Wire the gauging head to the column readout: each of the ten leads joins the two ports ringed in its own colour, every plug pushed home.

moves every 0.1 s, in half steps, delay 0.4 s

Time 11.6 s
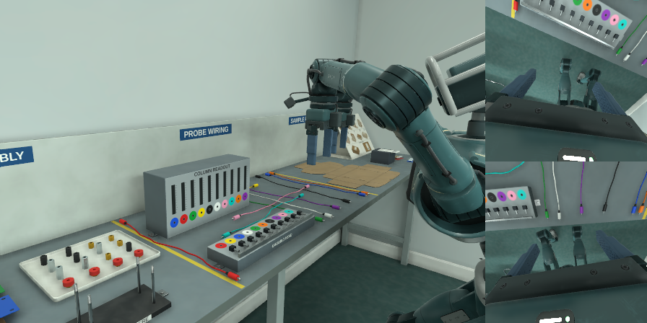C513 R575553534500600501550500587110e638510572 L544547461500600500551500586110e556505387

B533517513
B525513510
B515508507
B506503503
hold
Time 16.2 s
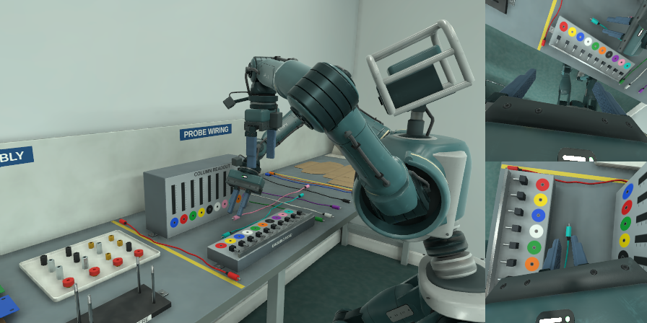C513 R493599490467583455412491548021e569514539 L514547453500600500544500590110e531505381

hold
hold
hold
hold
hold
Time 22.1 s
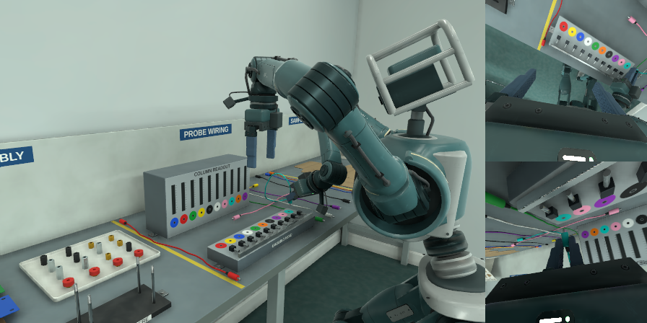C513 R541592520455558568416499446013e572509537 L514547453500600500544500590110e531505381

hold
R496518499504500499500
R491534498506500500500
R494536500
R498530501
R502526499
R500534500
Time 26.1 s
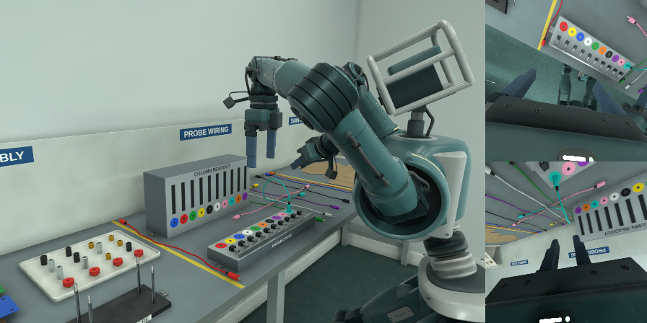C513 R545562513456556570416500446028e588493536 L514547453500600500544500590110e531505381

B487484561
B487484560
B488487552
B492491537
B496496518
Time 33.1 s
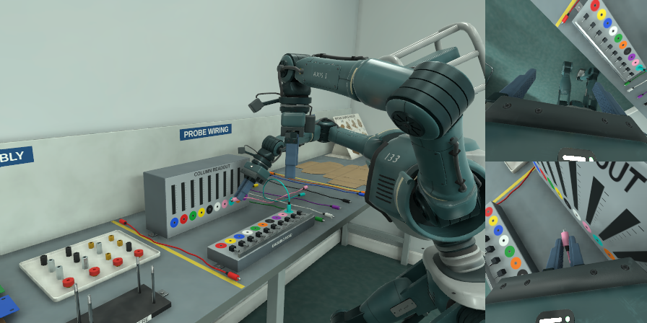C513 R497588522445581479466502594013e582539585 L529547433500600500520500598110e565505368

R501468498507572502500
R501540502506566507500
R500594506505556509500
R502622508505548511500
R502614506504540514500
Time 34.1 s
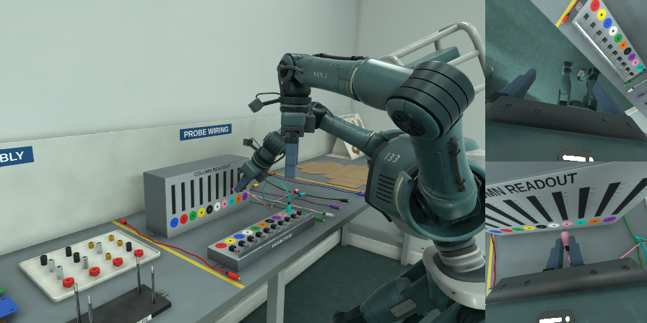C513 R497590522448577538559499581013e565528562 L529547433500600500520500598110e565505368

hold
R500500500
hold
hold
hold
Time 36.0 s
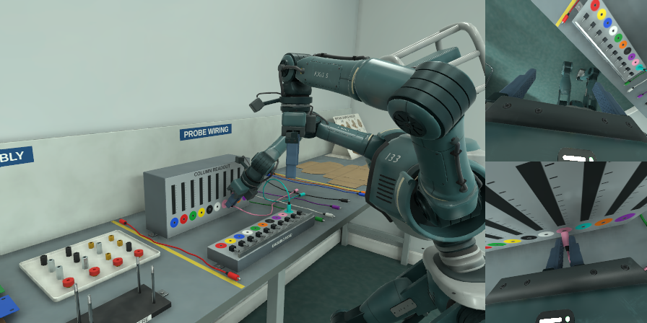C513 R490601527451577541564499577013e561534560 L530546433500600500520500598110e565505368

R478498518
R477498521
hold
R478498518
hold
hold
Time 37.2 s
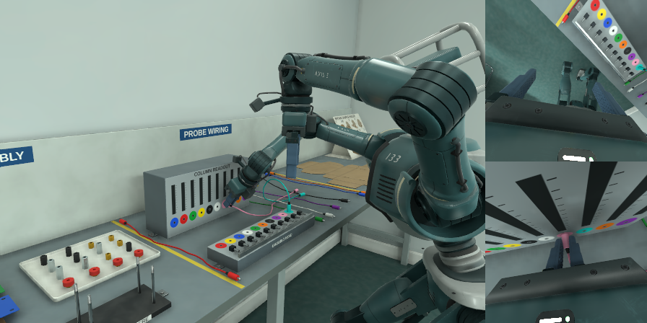C513 R488601528452578541564499577013e561535560 L530546433500600500520500598110e565505368

R497498503502500508514
R500498500
hold
R501500498502500501500
R501496498
R515476488
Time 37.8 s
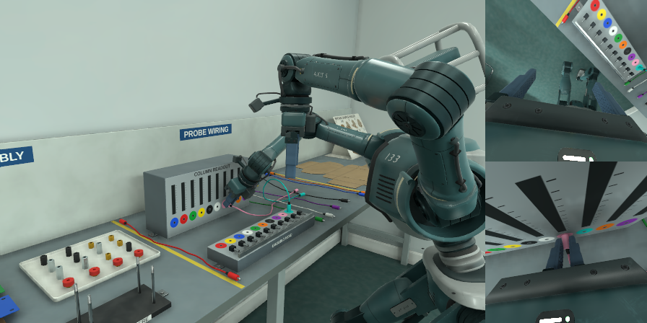C513 R488601529451577541564500577022e561535560 L529547433500600500520500598110e564505368

R529450476500500500494
R529426476
R522412482
R512392491
R504380499
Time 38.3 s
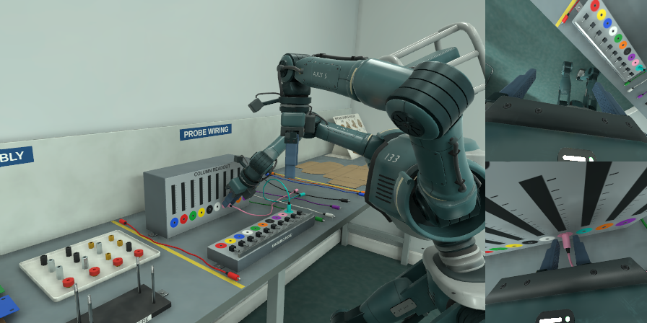C513 R490597527450576542564500577027e562532560 L529547433500600500520500598110e565505368

R500372506
R499376519
R502402553
R504438590498502499500
R507476618497502497500e551502567
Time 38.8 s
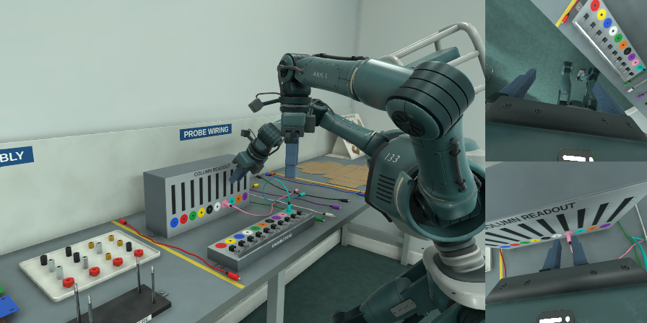C513 R494571524450576542564500577021e568519560 L529547433500600500520500598110e565505368

R507504626497502497500
R508518628497502497500
R508520630497502497500
R508518630497502497500
R508518628
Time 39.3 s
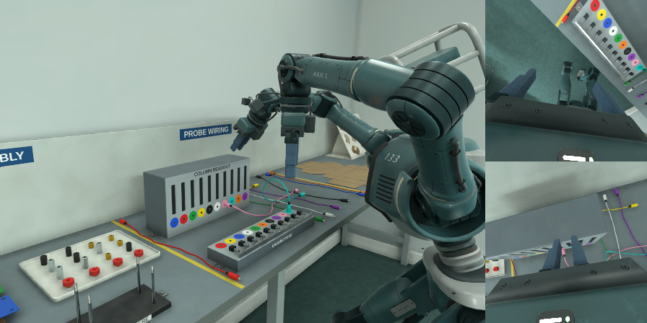C513 R495553544452578541565500576021e579517572 L529547433500600500520500598110e565505368

R507522626497502497500
R505528625
R495550611498502499500e521530523
R482576594499502498500
R471600570
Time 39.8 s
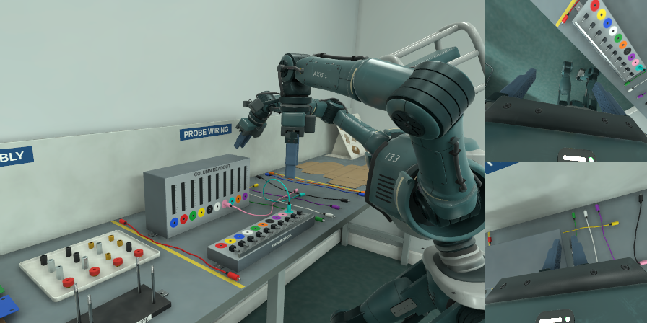C513 R498558577455580539566500575021e591526587 L529547433500600500520500598110e565505368

R465614547499500498500
R462618535
R460614529
R469594523
R477568515
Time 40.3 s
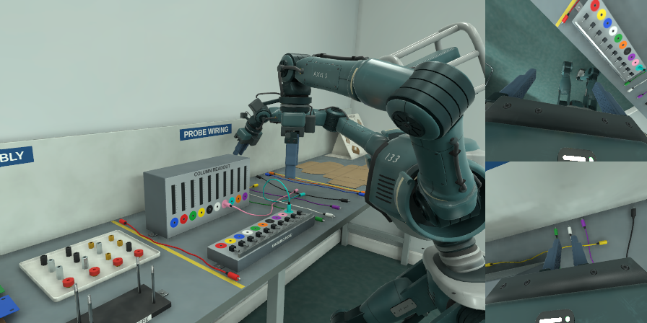C513 R494577602457582539567500574021e591536590 L529547433500600500520500598110e565505368

R488534508
R494512502
hold
hold
hold
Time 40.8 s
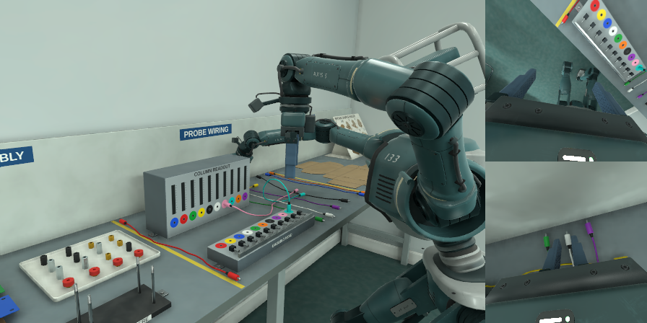C513 R486601609458582538567500574021e584545588 L529547433500600500520500598110e565505368

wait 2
R500520500500502500500
R502540499500504500500
R502550501
R501544502500502500500e493510496
R500528500
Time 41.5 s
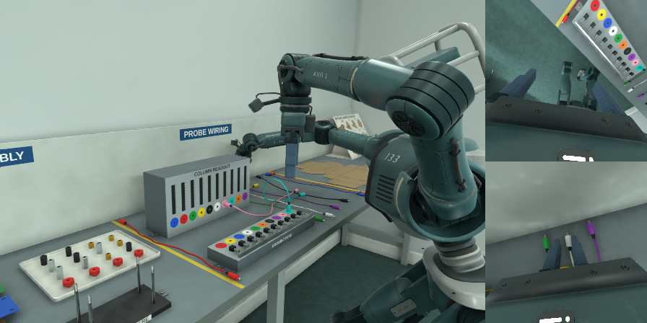C513 R486602609457582538567500574021e583546588 L529547433500600500520500598110e565505368

hold
hold
R501500502498500501479
hold
hold
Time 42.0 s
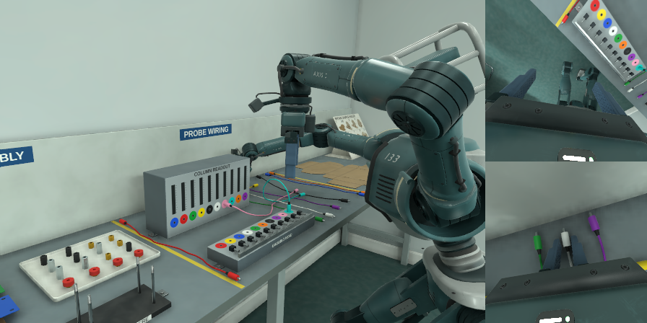C513 R486611609458582539568500573021e582548587 L529547433500600500520500598110e565505368

hold
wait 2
R501468498
R505434495
R511406489
R519396485
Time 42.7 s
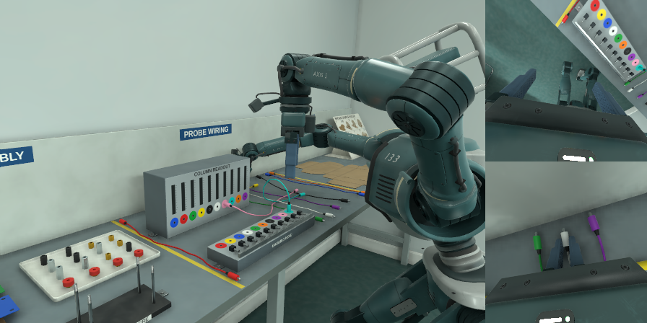C513 R486611609458582539568501573013e582548587 L529547433500600500520500598110e565505368

R525386479
R529380476
R531378475
R528378474502500499500
R527382468e514448490
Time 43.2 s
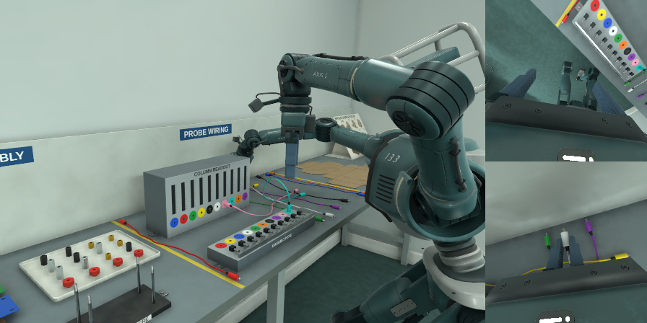C513 R489591607458582539568501573013e588539589 L529547433500600500520500598110e565505368

R525388456
R517418425
R505454397499500498500
R494490379
R491512376499498498500
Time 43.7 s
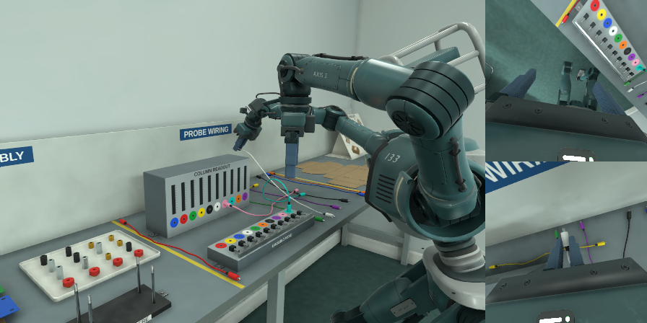C513 R497560599458582539568500573013e593527588 L529546433500600500520500598110e565505368

R489524375e460482461
R489526375500498500500e456482454
R487524375e453484449
R487524375e449488443
R487524375500498500500e447488436
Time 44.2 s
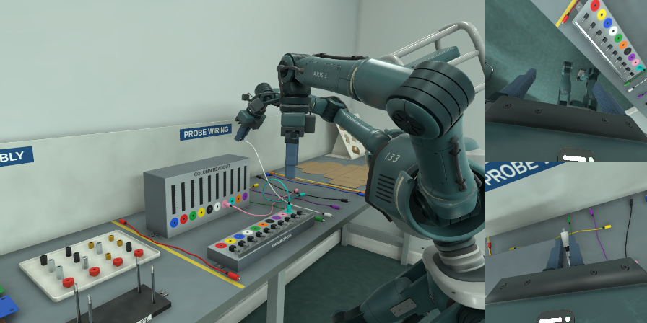C513 R497553571458582539568500573013e585521580 L529547433500600500520500598110e564505368

R489524375
R490530378498498499500
R489544385498498499500
R490572411500496500500
R493600438
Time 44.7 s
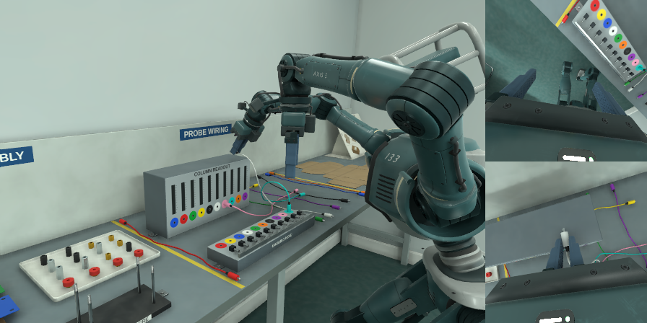C513 R493559538457582539567500574013e572517564 L529547433500600500520500598110e565505368

R498616471
R499614490498498501500
R500598500
R497580505499498498500
R495566505
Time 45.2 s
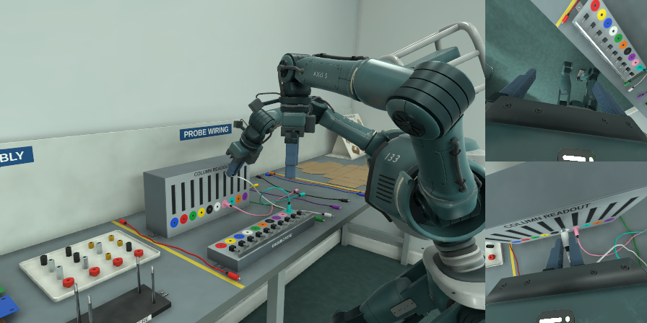C513 R491577515457582538566499575013e561525552 L529547433500600500520500598110e565505368

R495554505500498500500
R497530503
hold
hold
hold
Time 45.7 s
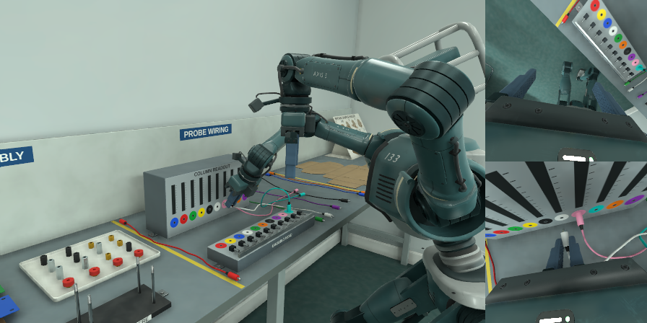C513 R490599515457582537565499576013e558534552 L529547433500600500520500598110e565505368

hold
R500500500
hold
hold
hold
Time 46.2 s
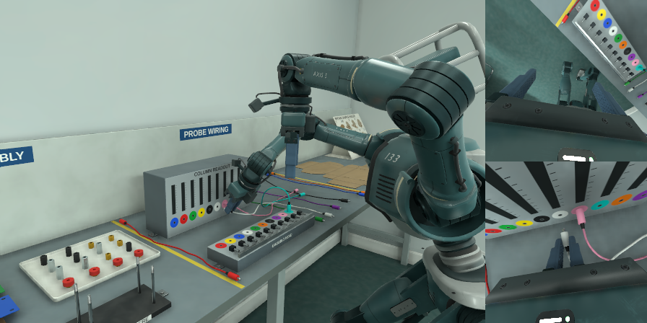C513 R490602515456582537564500577013e557535552 L529547433500600500520500598110e565505368

hold
R487498512
R473498522500502500500
R469498523
R478500516
R481498515
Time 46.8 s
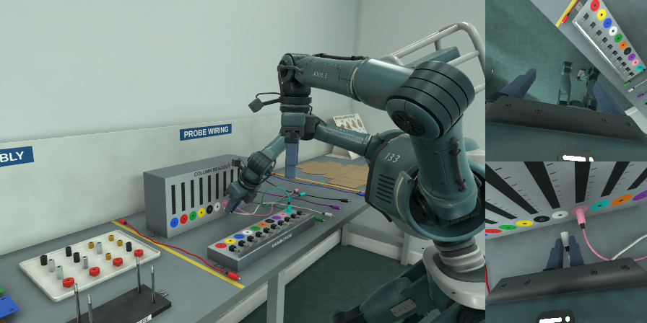C513 R489602516456582537564500577013e557535552 L529547433500600500520500598110e565505368

R482498517
R477498521501500502500
R475500521
R475500521
hold
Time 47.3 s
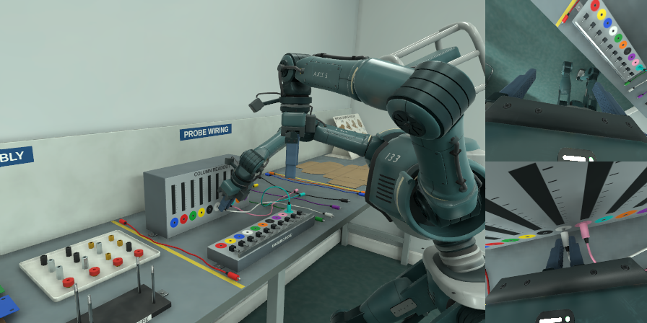C513 R484601520458583537565499576013e557537552 L530546433500600500520500598110e565505368

hold
R480500518
R477500521
hold
hold
hold
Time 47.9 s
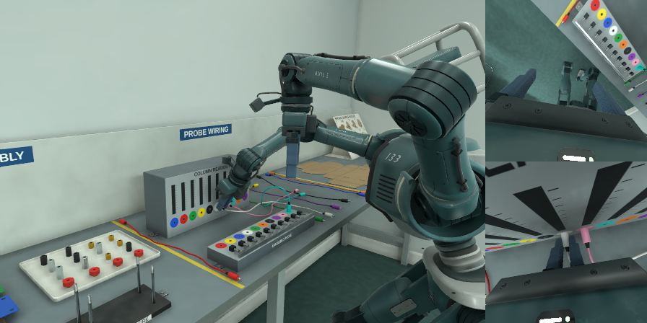C513 R483601521459584536564499576013e557537552 L530546433500600500520500598110e565505368

R489500511
R497500503502502508514
R500500500
R500500500
hold
R501494498
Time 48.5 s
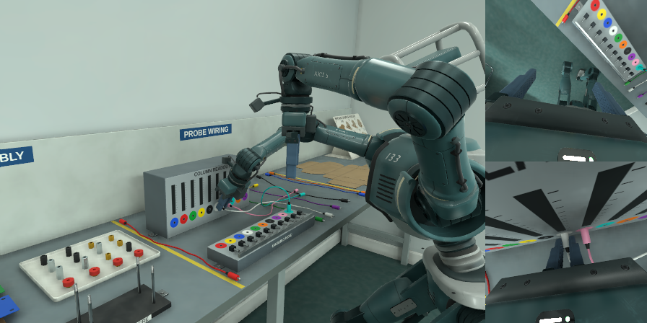C513 R483601521458583536565500576014e557537553 L529547433500600500520500598110e564505368

R511474489e505476496
R523448479500500500494
R527426478492510500500
R524416483484522500500
R522408490469542500500
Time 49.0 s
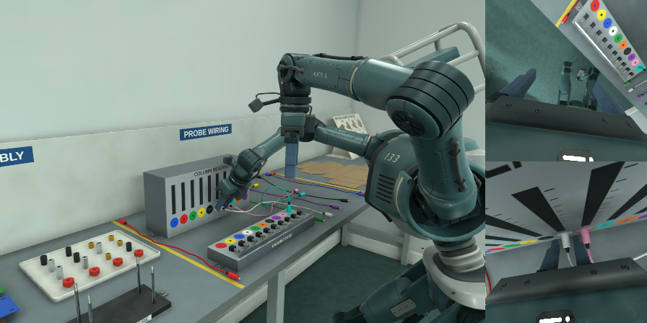C513 R483599520457582537565500576027e558535553 L529547433500600500520500598110e564505368

R528410497459560501500
R549436505456570499500
R573466511458572497500
R592488517461572494500
R598496519464574491500
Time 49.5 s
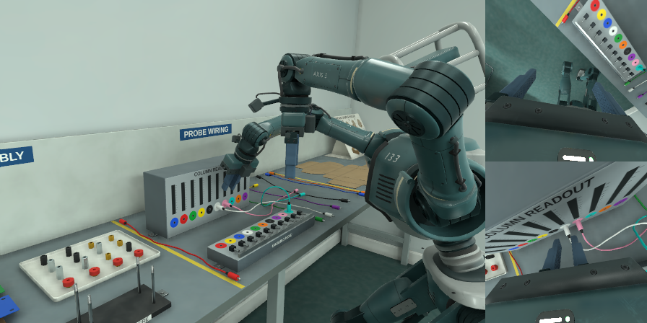C513 R490578517465589530583515554021e562526554 L529547433500600500520500598110e565505368

R602500518467576486500e548498562
R604498517469578486500e551496559
R604498517472578483500
R604498517476578480500
R602498518481578476500
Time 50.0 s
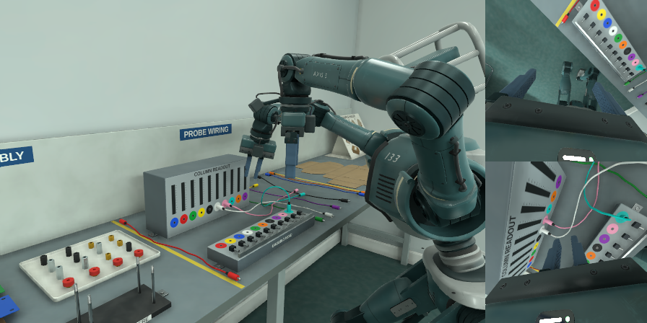C513 R513573520485598514597517485021e571524569 L529547433500600500520500598110e565505368

R602496518484580473500
R604496517486580471500
R602496518490578470500e568506544
R602496518493576467500e571508539
R602496516496576464500e570514537
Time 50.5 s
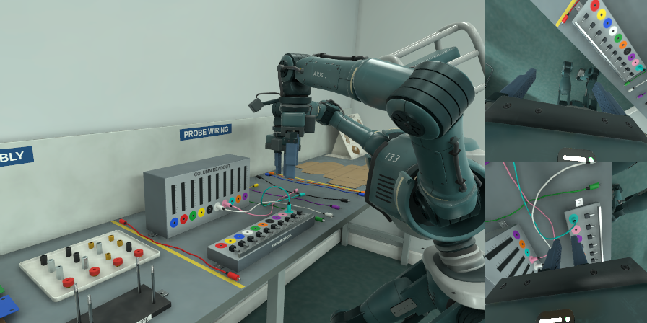C513 R540572525505600496564494424021e586525583 L529547433500600500520500598110e565505368

R602500518499574459500e570524535
R596510517503572458500e569530533
R576544513505568457500e555540528
R553580506507562459500
R529606500507552463500
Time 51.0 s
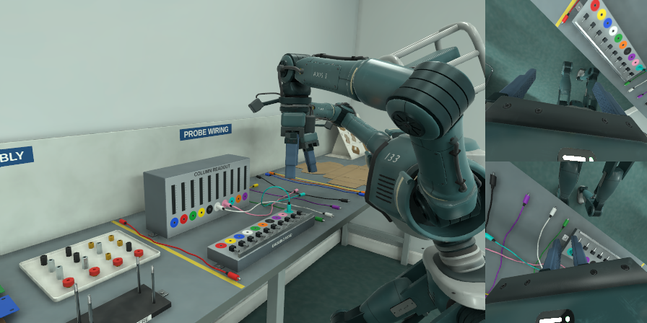C513 R566571529526594479497479402021e604529594 L529547433500600500520500598110e564505368

R512614499506540469500
R504596499506528478500
R502568499507520486500
R500536500502512493500
hold
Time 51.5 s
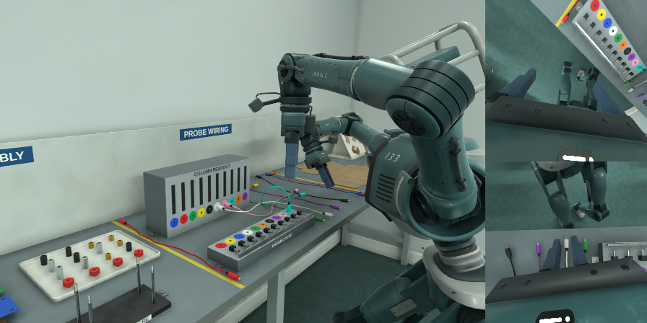C513 R579591531542584465444494417021e612540599 L529547433500600500520500598110e564505368

hold
hold
hold
hold
hold
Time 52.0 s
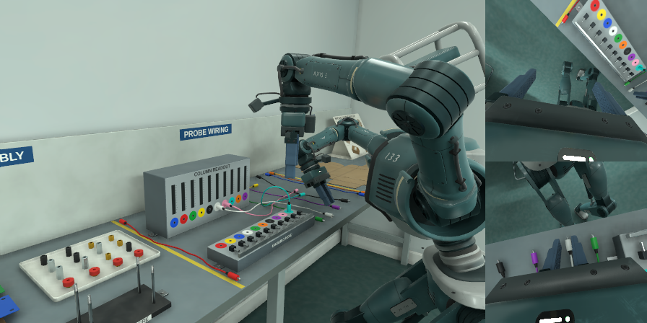C513 R579601531545582463436500423021e611543599 L529547433500600500520500598110e565505368

hold
R495524504502500499500
R491548506502502501500e486504495
R494554508
R497542505
R499526502
hold
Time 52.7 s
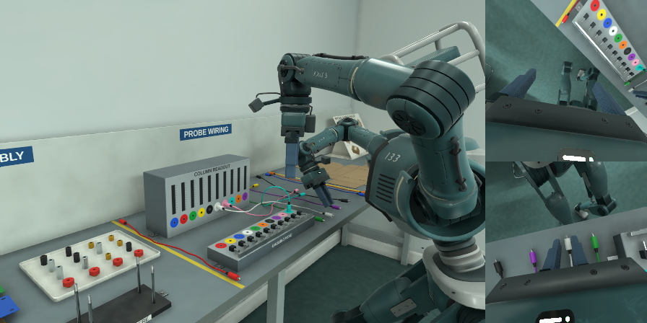C513 R578606531544582464436501423021e609544599 L529547433500600500520500598110e565505368

hold
R500498500500500500479
hold
hold
hold
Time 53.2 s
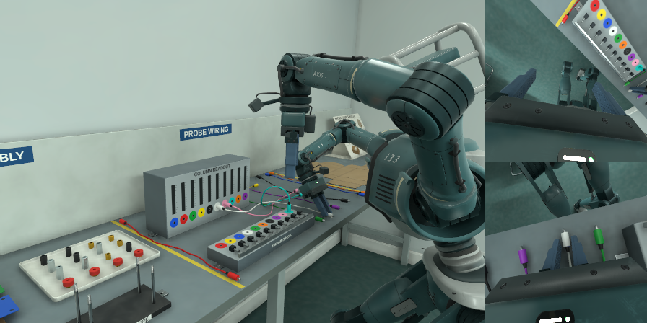C513 R577612532544582464436500423021e608545599 L529547433500600500520500598110e565505368

hold
hold
R491470496
R482436496
R482406496
R489392499
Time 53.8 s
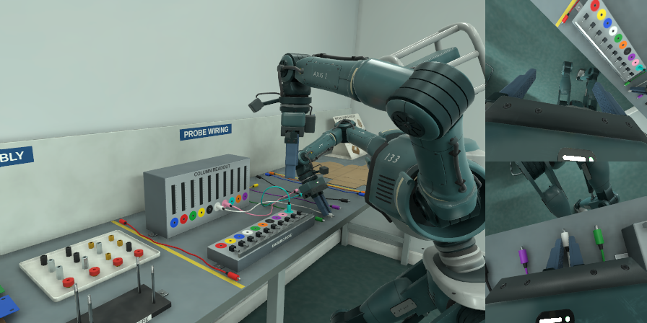C513 R577611532544582464436500423012e608545599 L529547433500600500520500598110e565505368

R489382499501500502500e506456492
R480380495504498507500
R445404488510496522500
R408436482518494535500
R378470479523494546500
